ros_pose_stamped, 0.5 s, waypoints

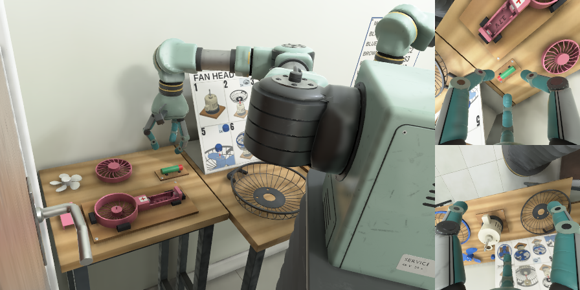R 453 10 251, 0 0 -100, 0 100 0, 142, tips 0 -82 147, 71 41 147, -71 41 147. L 407 492 118, -1 -1 -100, -54 84 0, 53, tips 0 35 147, 30 -17 147, -30 -17 147. Base. Camera -375 237 608, 85 13 -50, 21 -97 10
right_pose: {position: {x: 0.4526, y: 0.0100, z: 0.2509}, orientation: {x: -0.001, y: -1.000, z: 0.000, w: 0.001}}
right_gripper: {position: 0.1421}
right_thumb: {thumb_x: 0.0000, thumb_y: -0.0818, thumb_z: 0.1467}
right_index: {index_x: 0.0707, index_y: 0.0408, index_z: 0.1467}
right_middle: {middle_x: -0.0707, middle_y: 0.0408, middle_z: 0.1467}
left_pose: {position: {x: 0.4068, y: 0.4923, z: 0.1183}, orientation: {x: 0.279, y: -0.960, z: 0.001, w: 0.006}}
left_gripper: {position: 0.0530}
left_thumb: {thumb_x: 0.0000, thumb_y: 0.0348, thumb_z: 0.1467}
left_index: {index_x: 0.0298, index_y: -0.0170, index_z: 0.1468}
left_middle: {middle_x: -0.0298, middle_y: -0.0170, middle_z: 0.1468}
base: {forward: 0.0000, left: 0.0000, turn_left: 0.000}

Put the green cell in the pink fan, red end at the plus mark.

right_pose: {position: {x: 0.4525, y: 0.0099, z: 0.2510}, orientation: {x: -0.001, y: -1.000, z: 0.000, w: 0.001}}
left_pose: {position: {x: 0.4358, y: 0.4928, z: 0.0574}, orientation: {x: 0.111, y: -0.994, z: 0.002, w: 0.000}}
left_gripper: {position: 0.0536}
left_thumb: {thumb_x: 0.0000, thumb_y: 0.0347, thumb_z: 0.1468}
left_index: {index_x: 0.0304, index_y: -0.0172, index_z: 0.1470}
left_middle: {middle_x: -0.0304, middle_y: -0.0172, middle_z: 0.1469}
base: {forward: -0.0001, left: -0.0002, turn_left: 0.000}
